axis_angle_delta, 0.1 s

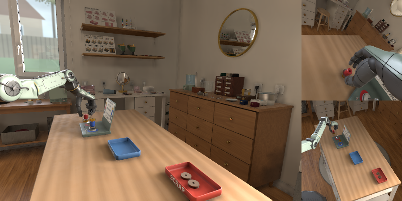R 293 760 57, 0 0 -100, 61 80 0, 44, tips 20 25 149, 31 88 150, 8 87 150, -13 49 80. Base. Camera 698 -331 345, 0 98 -18, 100 0 2

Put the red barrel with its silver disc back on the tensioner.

position: 0.0 0.0 -2.2; rotation: 0.90 -0.40 -0.15 0.1; gripper: 4.4; thumb: 0.0 0.0 0.0; index: 0.0 0.1 0.0; middle: 0.0 0.0 0.0; ring: 0.0 0.0 -0.1
base: 0.0 0.0 0.0
